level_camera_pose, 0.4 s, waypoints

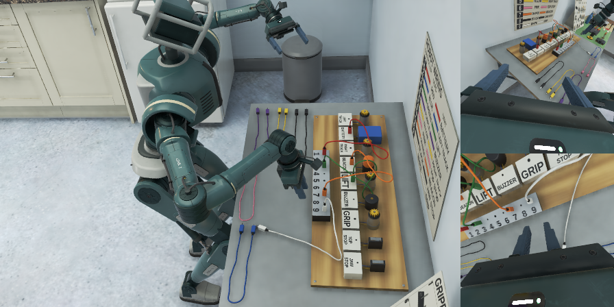R 91 1152 1069, 26 97 1, -26 8 -96, 27. L 124 1068 1753, 43 39 -81, -88 -1 -47, 110. Base. Camera 1293, -7 67 74, 99 11 0
R523788517526597501474508404027 L531767688543539419412499453110 B500500500

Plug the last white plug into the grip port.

R510792510479596519459509409027
